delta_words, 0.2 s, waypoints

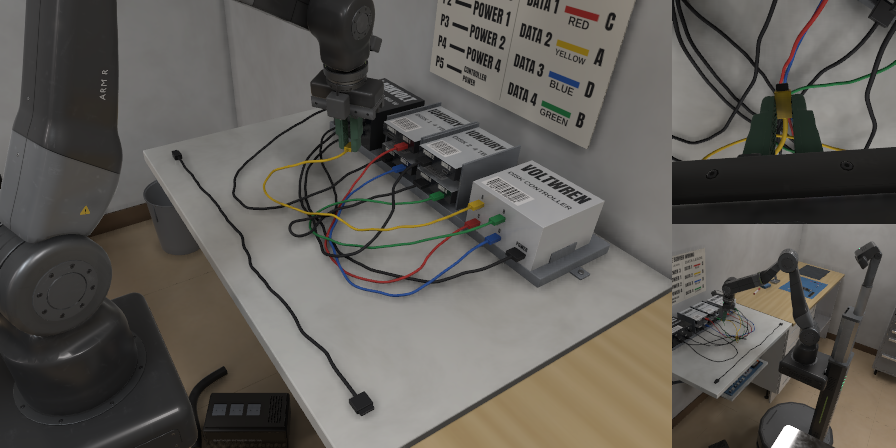R 27 439 836, 7 98 16, 90 1 -44, 13. Base. Camera 575, 0 59 80, 100 -1 0

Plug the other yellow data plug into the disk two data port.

R right 49 up 2 near 21 cw 9 close 13 B500500500
